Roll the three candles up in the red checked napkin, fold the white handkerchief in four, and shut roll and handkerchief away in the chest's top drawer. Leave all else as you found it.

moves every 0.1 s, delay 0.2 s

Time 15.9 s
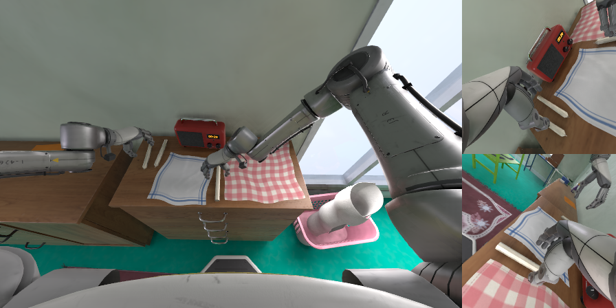C551 R483653342500600496400500496059t512513634i525588635m506588635r489589631e571544334 L402629362490597523440512421058t513486634i525412636m506412635r489411631e349541266 E500550

Rt500503500i500495500m500495500r500495500 L499511510509515505500t500490499i500506499m500503499r500505500
R499501499t500502500 L499511510507516505500t500501500i500503500m500502500r500501500
Rt500502500i500498500m500499500 L499511511504516503500t500497500i500505500m500505500r500503500
Rt501511498i500495499m500497499 L499510512500516502500t500497500m500501500
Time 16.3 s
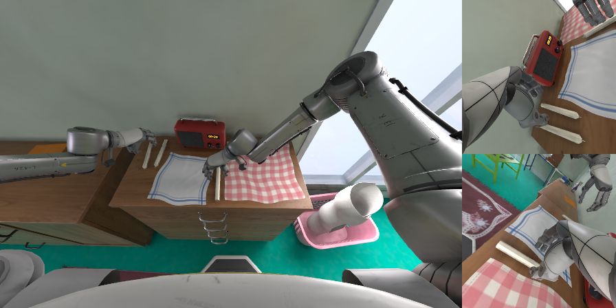C551 R483654342500600497400500496044t514520634i525580635m506580635r489581631e571545334 L402633367489592537422515439044t514479634i525419635m506418635r489419631e349548267 E500550

Rt500501500i500499500m500499500 L499510513495516502500t501481497i499509499m500504499r500501500
Rt500504500i500497500m500498500 L499509514492515502500t500500501i500501500m500501500
Rt499496501i500502501m500501501 L498508514490515502500t499504501
Rm500501500 L498508514489516502500
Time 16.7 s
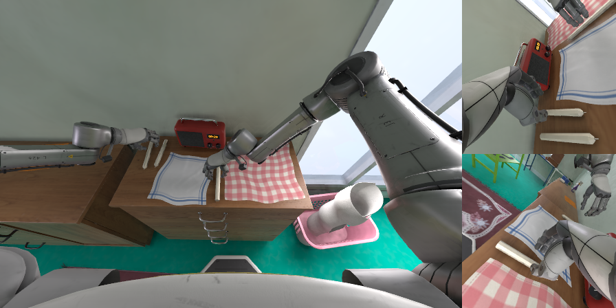C551 R483654342500600497400500496036t514526634i525577635m506578635r489580631e571545334 L402638374495594533408509461034t515473634i524423635m506421635r489420631e354545279 E500550

Ri500502500 L498509514489516502500
L498509514489515502500
L499510513489515502500
L500511512490514502500
